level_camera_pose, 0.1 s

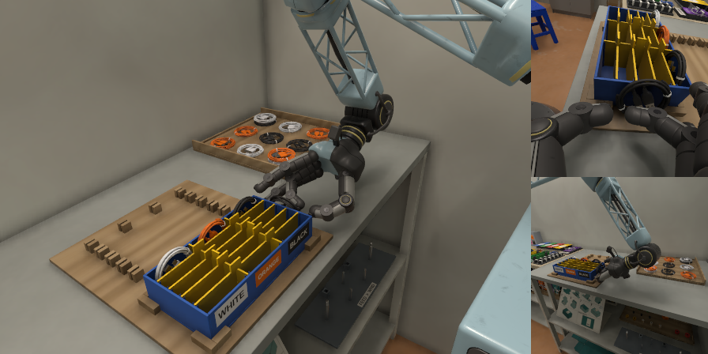R 56 430 626, -57 49 -66, -79 -11 61, 13, tips 0 -20 159, 30 97 176, 0 16 160, -30 98 175. Base. Camera 1339, -3 49 87, 100 5 0
R514608407443549434421489561013t500500500i500500500m500500500r500500500 B500500500

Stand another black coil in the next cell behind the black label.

R514605408449554433415481549013t500500499i500517490r500520488
